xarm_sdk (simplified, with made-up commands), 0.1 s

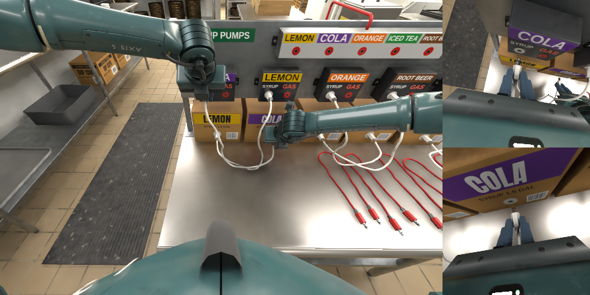R 591 -190 61, 57 0 -82, -1 -100 0, 16. L 580 45 247, 57 0 -82, -1 -100 -1, 16. Base. Head 0 46. Camera 110 0 520, 70 0 -72, 0 -100 0
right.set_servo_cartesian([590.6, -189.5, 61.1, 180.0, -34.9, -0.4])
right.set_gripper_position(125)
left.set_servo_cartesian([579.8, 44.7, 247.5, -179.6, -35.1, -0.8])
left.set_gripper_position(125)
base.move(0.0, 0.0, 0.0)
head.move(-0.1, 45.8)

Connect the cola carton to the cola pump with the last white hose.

right.set_servo_cartesian([600.4, -185.1, 55.0, 180.2, -35.1, -0.5])
right.set_gripper_position(1)
left.set_servo_cartesian([579.7, 44.5, 247.6, -179.7, -35.1, -0.8])
left.set_gripper_position(1)
base.move(0.0, -0.2, 0.0)
head.move(-0.2, 45.7)
